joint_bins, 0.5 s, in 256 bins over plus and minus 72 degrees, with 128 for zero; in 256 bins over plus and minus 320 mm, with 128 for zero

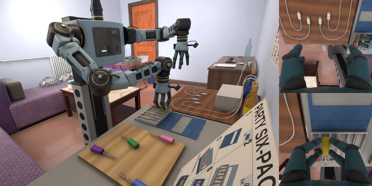R joints 45 2 -63 83 41 -103 154, 422 43 807, -1 0 -100, 0 -100 0, 17, tips 19 -16 130, 19 17 131, -19 15 130, -19 -15 131. L joints 86 68 -79 115 -88 98 -42, 426 278 986, 0 0 -100, 0 -100 0, 112, tips 19 66 131, 19 -66 131, -19 -66 131, -19 66 131. Torso joints 681. Base. Camera 743 -597 1140, -55 76 -34, 82 57 -5

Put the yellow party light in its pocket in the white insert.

128 128 128 128 128 128 128 4 128 128 128 128 128 128 128 128 128 128 128 128 128 128 128 128 128 128 128 255 128 128 128 128 128 128 128 128 128 128 128 128 128 128 128 128
